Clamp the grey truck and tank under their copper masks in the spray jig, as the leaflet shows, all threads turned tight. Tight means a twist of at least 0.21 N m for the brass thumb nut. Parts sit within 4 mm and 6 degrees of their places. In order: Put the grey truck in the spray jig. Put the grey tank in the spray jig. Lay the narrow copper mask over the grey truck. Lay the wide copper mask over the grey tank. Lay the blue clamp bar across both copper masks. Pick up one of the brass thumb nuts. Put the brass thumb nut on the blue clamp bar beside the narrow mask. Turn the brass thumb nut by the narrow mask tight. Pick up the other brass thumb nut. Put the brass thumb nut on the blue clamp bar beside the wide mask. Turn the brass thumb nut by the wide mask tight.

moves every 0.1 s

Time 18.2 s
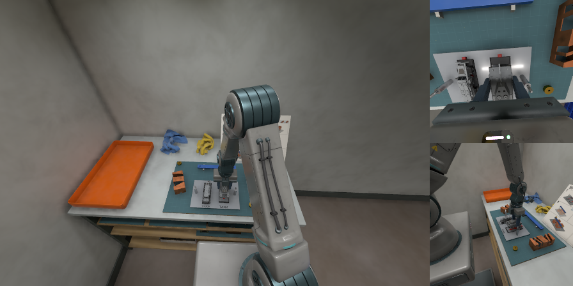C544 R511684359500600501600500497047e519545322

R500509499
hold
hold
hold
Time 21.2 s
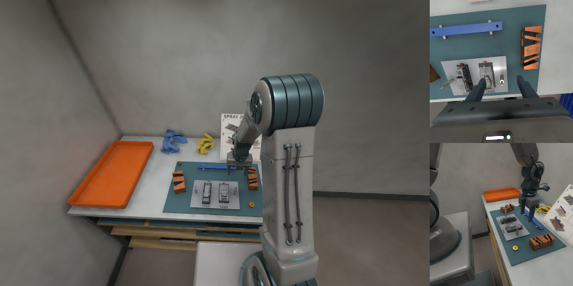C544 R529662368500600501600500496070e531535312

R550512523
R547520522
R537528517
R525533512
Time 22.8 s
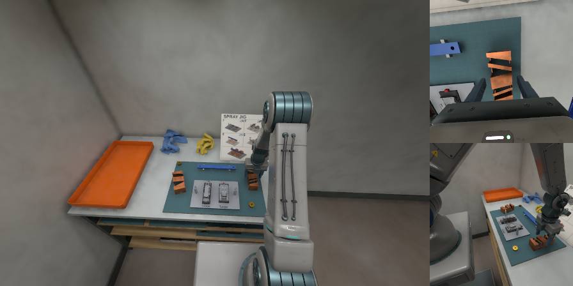C544 R552685379500600501600500495070e543552332

R500519500
R500513500
R500507500
hold
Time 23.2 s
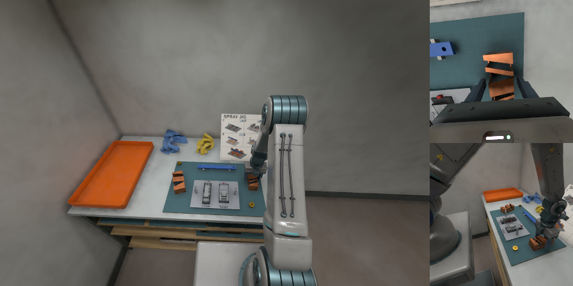C544 R552691379500600501600500495070e544556336

hold
R500499500500500500467
hold
hold
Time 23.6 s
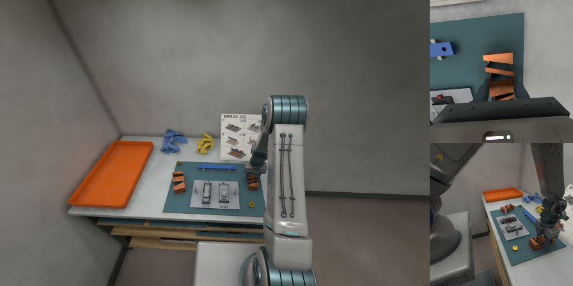C544 R552691379500600501600500495047e544556336

hold
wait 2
R499491499
R498481499
R495468498
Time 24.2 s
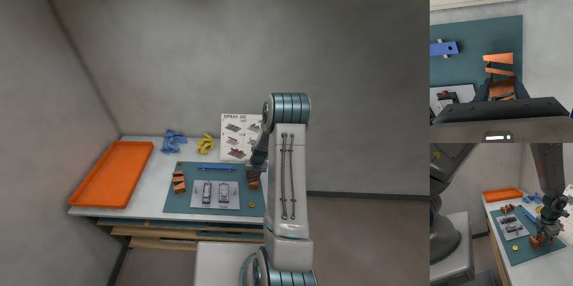C544 R552686379500600501600500495047e543553334

R489459496
R479456493
R468460489
R459470487
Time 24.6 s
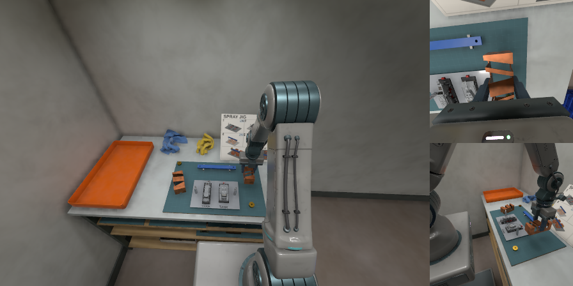C544 R541668375500600501600500495047e537542321

R453480484
R450489483
R448495483
R448499483
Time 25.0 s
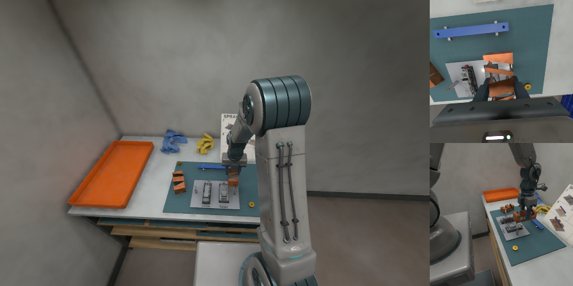C544 R518664367500600501600500495047e527537313

R448501483
R448505482500499500500
R450509483
R457516486
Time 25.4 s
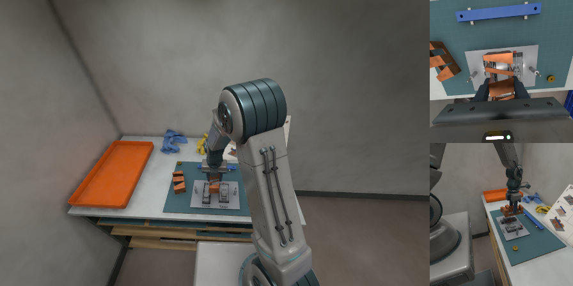C544 R496667360500600501600500496047e516537310

R466521489
R480520494
R492516497
R498509499
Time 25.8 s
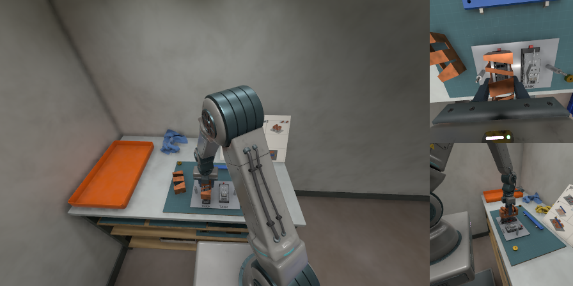C544 R489675357500600501600500496047e508542313

hold
hold
hold
hold
R501507500
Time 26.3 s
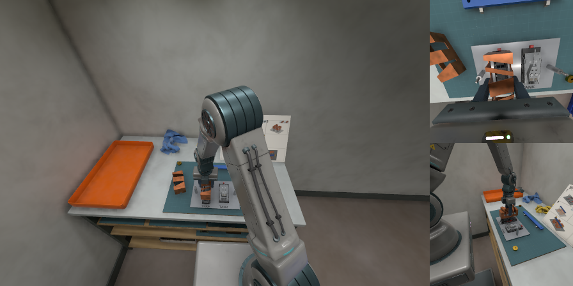C544 R489676357500600501600500496047e508542313

R501515500500501500500
R500521500
R500522500
R500518500
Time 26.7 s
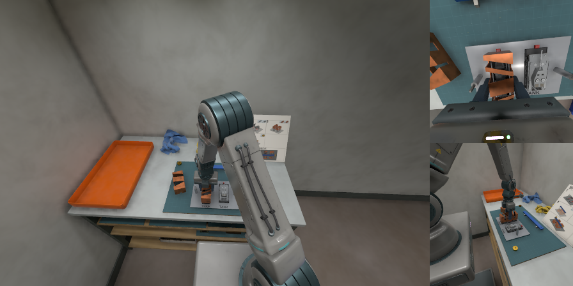C544 R489685357500600501600500495047e505547319

R500512500
R500508500
R500506500
R500504500
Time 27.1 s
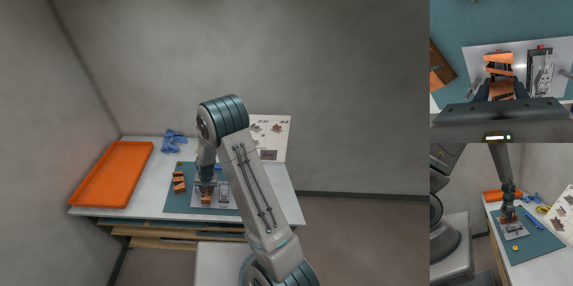C544 R489688357500600501600500495047e504550321

hold
hold
R501501500500500500512
hold
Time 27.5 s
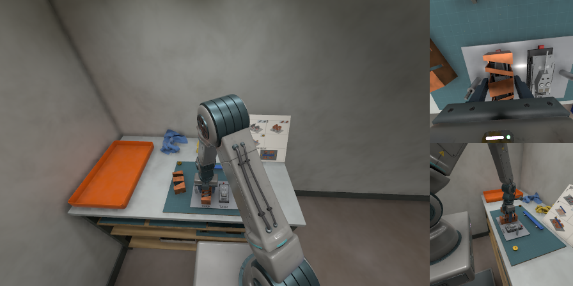C544 R489689357499600501600501495059e504550322

hold
hold
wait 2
R500490500
R500478500500500500507
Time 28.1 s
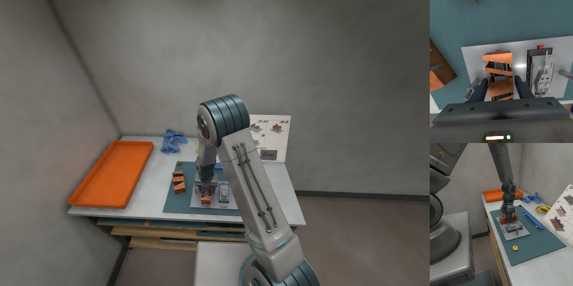C544 R489687357500600501600500495059e505550321

R500463499
R499452500500500500514
R494446503500498500500
R485448506500496500507
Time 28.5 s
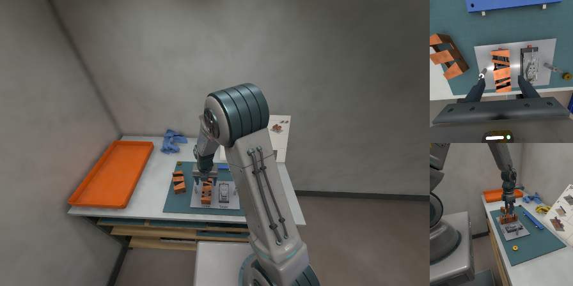C544 R487668358499600501600501496073e510539309

R470462512500493500500
R456478519499490499500
R447495523499488499500e474518512
R445507522500487500500e470524518
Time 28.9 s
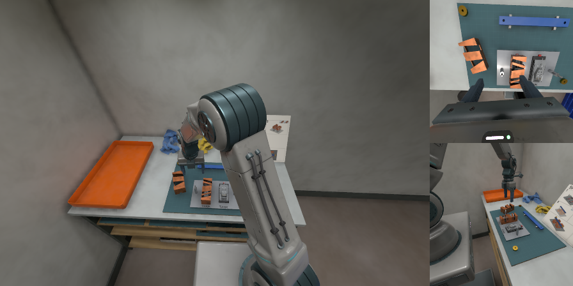C544 R470656364500600500599500510080e505540308

R449519520500488501500e470530522
R455530519500489501500e471534524
R467540514501492500500e475535523
R480543509501495500500e481532519
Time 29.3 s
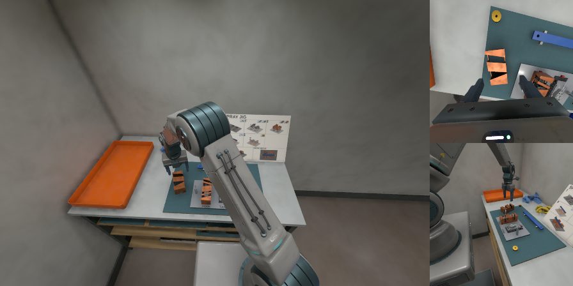C544 R451668372500600500597500526080e492554317

R491535504
R497523502
R500511500
hold
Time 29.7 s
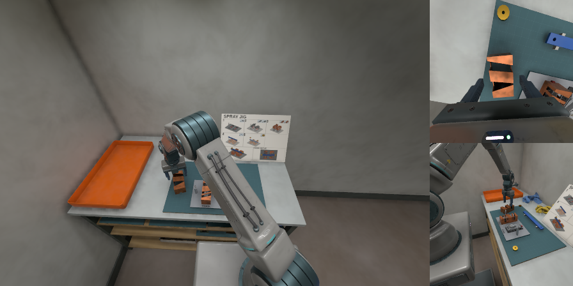C544 R448679373500600501596500528080e488561321

hold
hold
hold
R501507500
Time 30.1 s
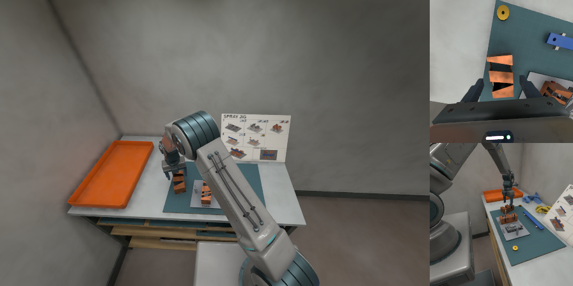C544 R448679373500600501596500528080e488561321

R501514500
R501521500
R500523500
R500520500
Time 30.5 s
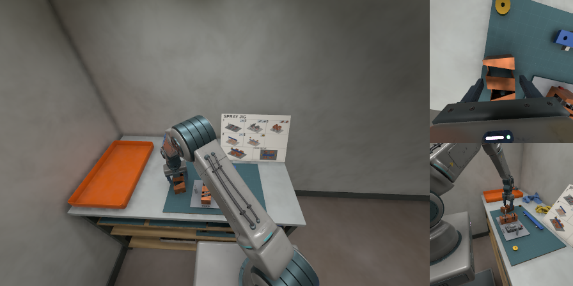C544 R448688373500600501596500528080e487566324

R500513500
R501506500
hold
R500500500
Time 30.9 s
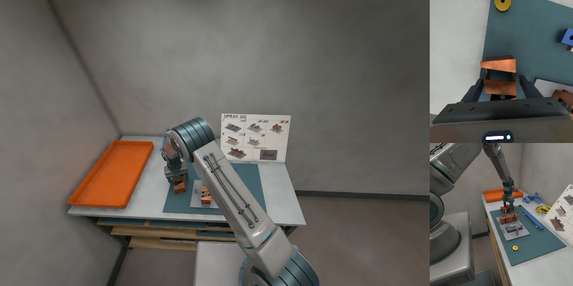C544 R449691373500600501596500528080e486568325

R500500500500500500468
hold
hold
hold
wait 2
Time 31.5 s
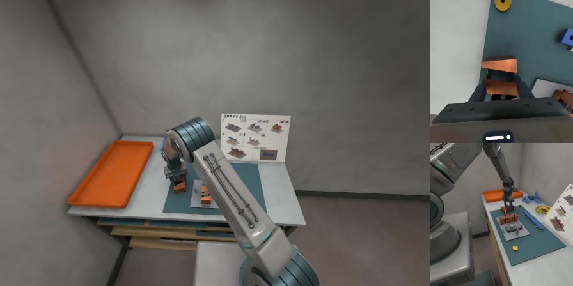C544 R449691373500600501596500528058e486568325

R500490500
R501478499500499500500
R504464498500495500500
R508454497500490500500
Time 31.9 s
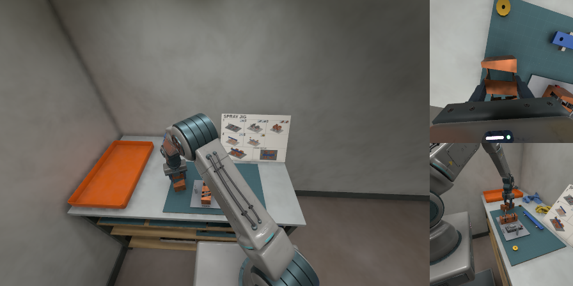C544 R449682373500600501595500531059e489562323

R517451495499478500500
R526456493499466500500
R534471491500458500500
R537486489500453500500
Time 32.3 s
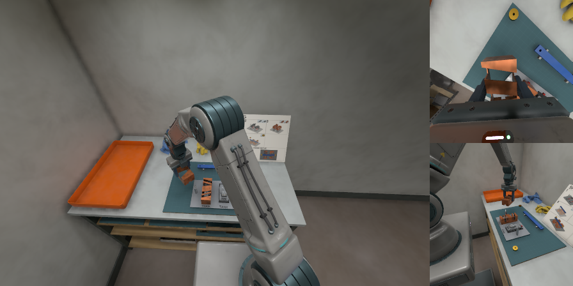C544 R460665370499600501571500570059e502548318

R538495489500451500500
R538498490500450499500
R538499490500450499500
R538500489499450500500
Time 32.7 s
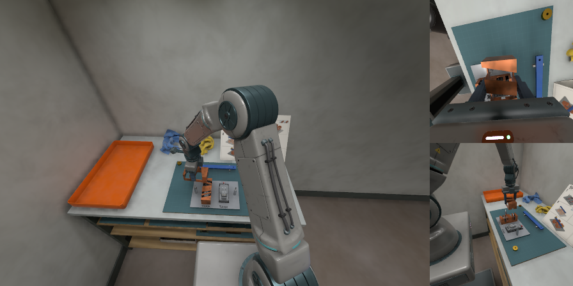C544 R476663366500600501504499600059e518542318

R538500489499450500500
R539500489500450500500
R538499489500451500500
R538500489500451500500
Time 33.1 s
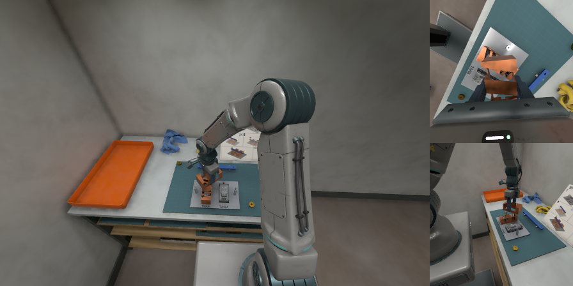C544 R493663361499600501434499576059e533539317

R537505490500451500500
R535511490500454500500
R528519492500463500500
R520525494500473500500
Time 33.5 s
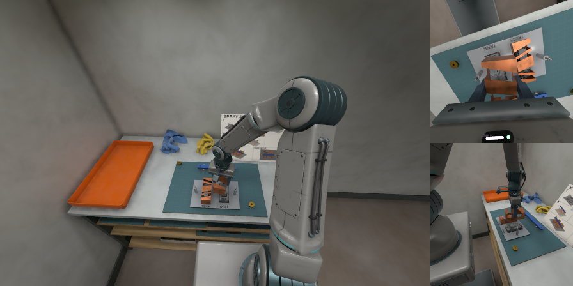C544 R508668357499600501402499519059e545540318

R511524497500485499500
R505518499500494499500
R501510499
hold
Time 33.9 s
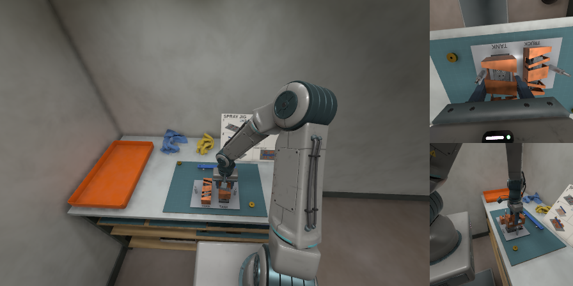C544 R511676356500600500400500504059e546544323

hold
hold
hold
R500506500
R501513499
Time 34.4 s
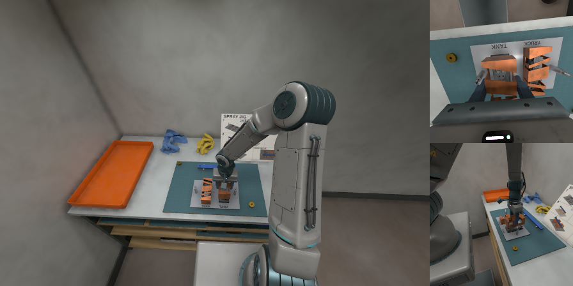C544 R511677356500600501400500505059e545544324

R500518499
R500520500e489510513
R500516500e489508510
R500511500
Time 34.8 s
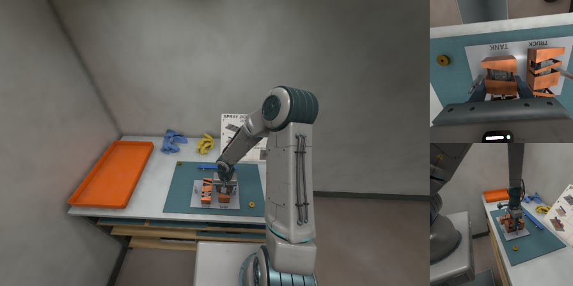C544 R511686356500600500400500505059e541549329

R500507500
R500506500
hold
hold
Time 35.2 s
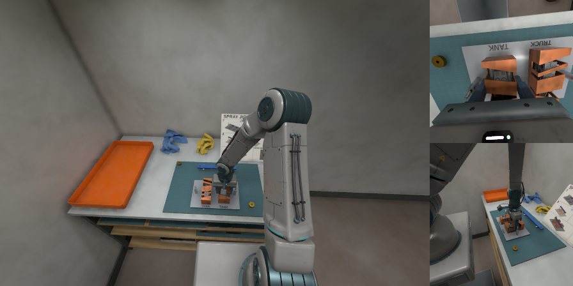C544 R511688356500600501400500505059e540550331

hold
R500501500500500500512
hold
hold
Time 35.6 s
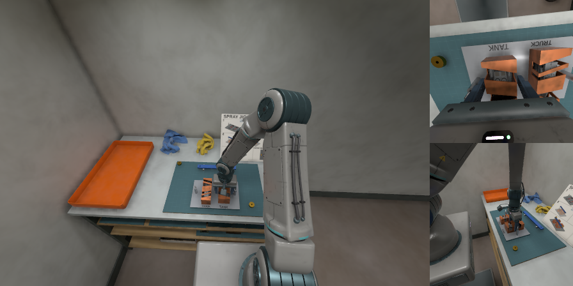C544 R511689356500600500400500504071e540551331

hold
hold
hold
R500490500
R500478500500500500492
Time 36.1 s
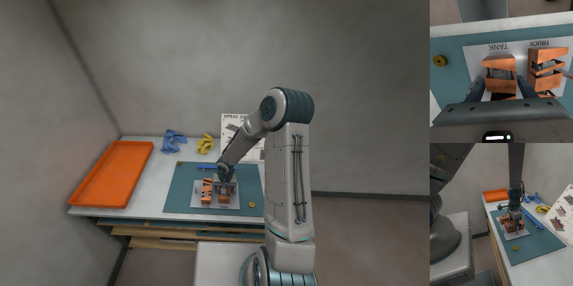C544 R511686356500600501400500505071e541550330

R501464499
R501453501500501500483
R500449506500506500500
R499452513500513500492
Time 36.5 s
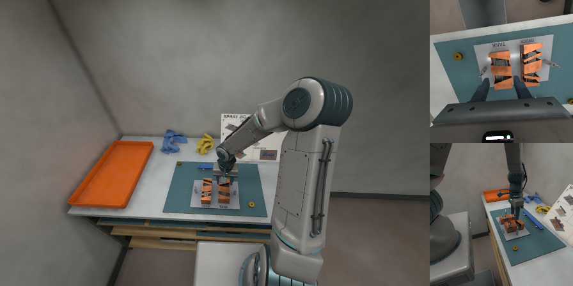C544 R511668357500600501400500508054e547539318

R498467526500526500500
R497483537499537501500
R496494545499544501500
R497499548500548500500
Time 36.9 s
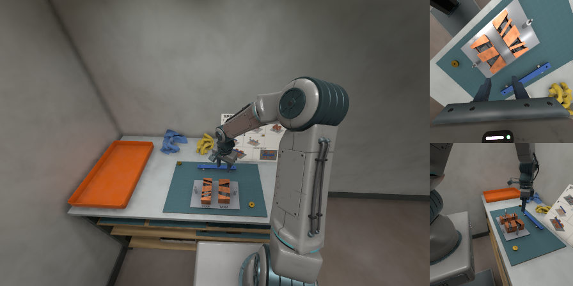C544 R510658372499600500417499556046e546540318

R497502549500550499500
R497506549500550500500
R497519545501546500500
R498533539501540500500
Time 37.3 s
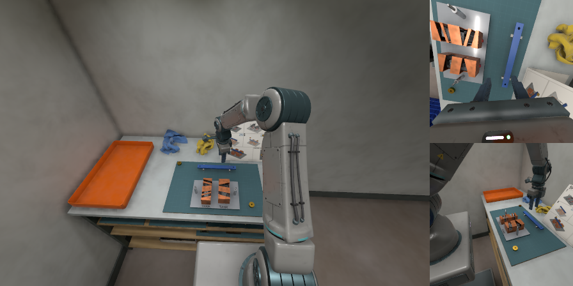C544 R509662392499600500476500597046e538549330

R498542527501527500500
R499544515501515500500
R500534506500507500500
R500522501
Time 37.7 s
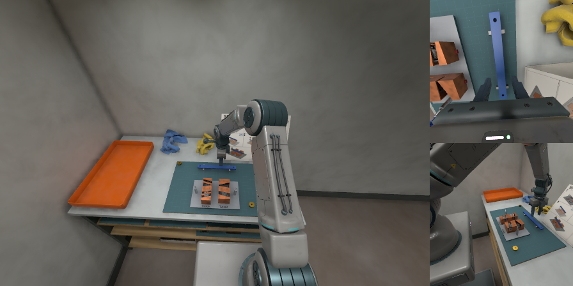C544 R508679401499600500505500600046e534562340

R500510500501500500500
R500503499
hold
hold
hold
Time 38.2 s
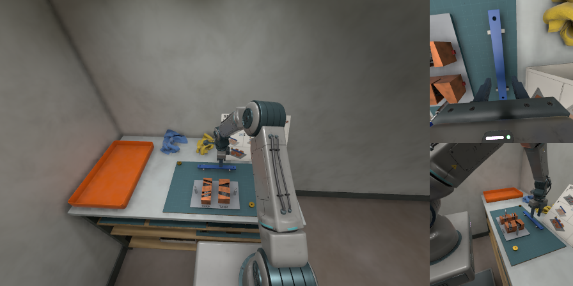C544 R508682401499600501505499600046e533563341

R500506499
R500513499500499500500
R500519499
R500521499
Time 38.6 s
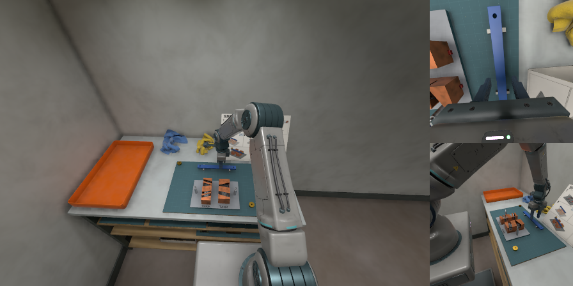C544 R508686400499600501504499600046e533566343

R500518500
R500513500
R500506500
hold
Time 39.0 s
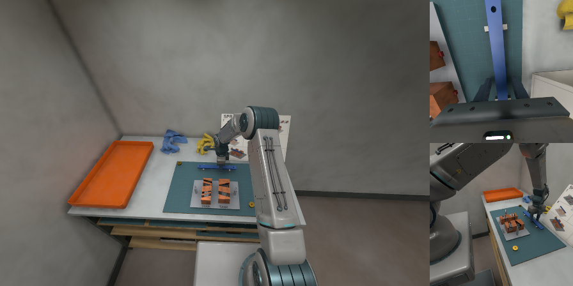C544 R508693400499600501504499600046e532570345

hold
R500500500500500500467
hold
hold
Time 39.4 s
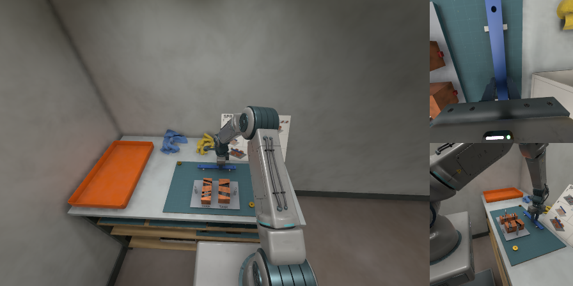C544 R508693400500600501504499600024e532570345

hold
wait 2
R500491499
R500481498
R500468493
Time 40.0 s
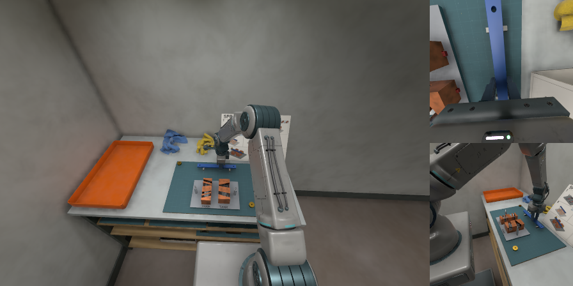C544 R508689400500600501504499600024e532567343

R500459486
R499459473
R498466460
R498479451
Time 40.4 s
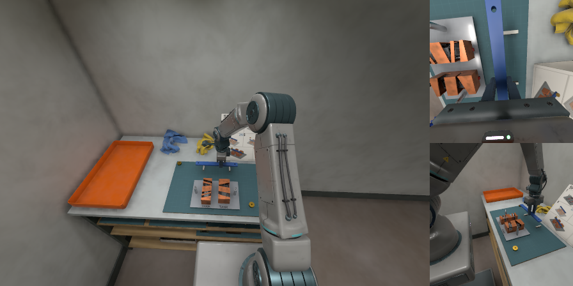C544 R507673389499600501504499600024e534552332

R498490447
R497497446
R498501448
R499503457
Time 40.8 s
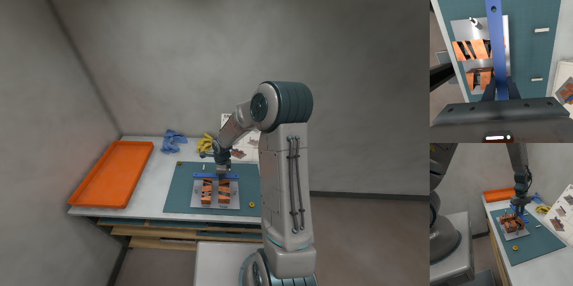C544 R507671366500600501504499600024e532541320

R499504468
R499506482
R499507492
R500505498
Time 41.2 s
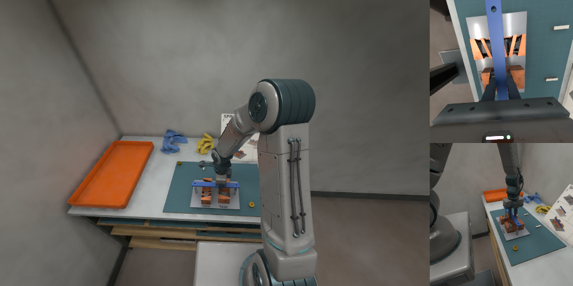C544 R506673356500600501504499600024e530539317

hold
hold
hold
hold
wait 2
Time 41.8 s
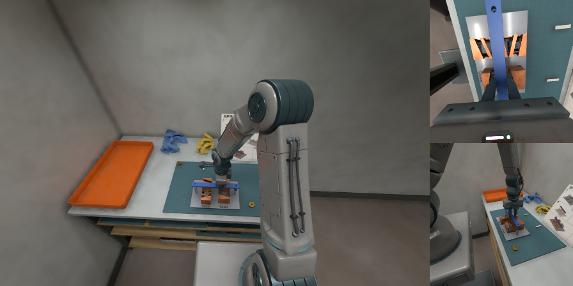C544 R506674356500600501504499600024e530539318

R499506500
R499511500
R499513500
R500512499
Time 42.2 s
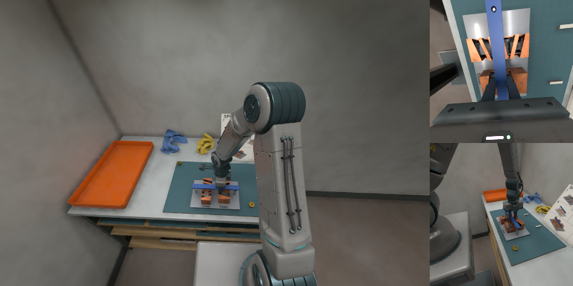C544 R506678356500600501504499600024e529542321

R500510500
R500508500
R501504500
hold
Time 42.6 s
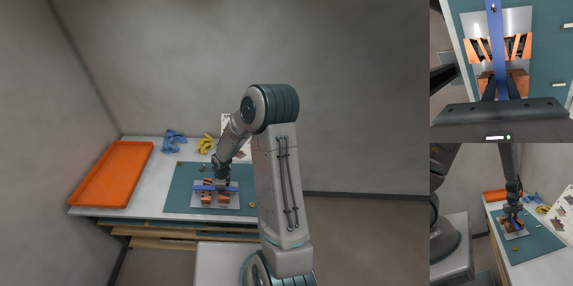C544 R506681357499600501504499600024e528544323

hold
R500501500500500500512
hold
hold
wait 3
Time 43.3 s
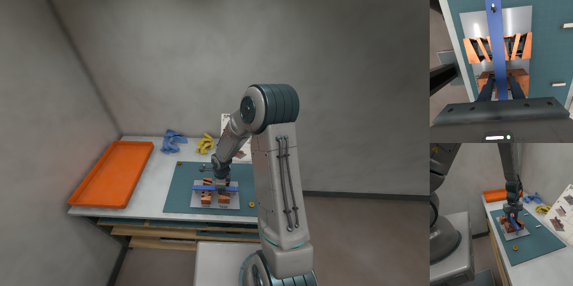C544 R506681357499600501504499600036e528544323

R499492501
R496482504500498500504
R485476513500493500500
R473476522500488500507
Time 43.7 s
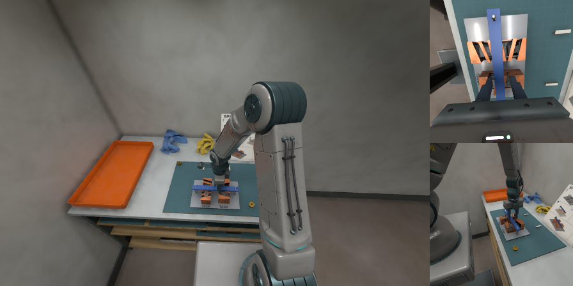C544 R503674359499600501500499600040e529541320

R462485532500484500500
R456495536500481500505
R454500538499480500500e481524524
R455500539500480500500e480527524
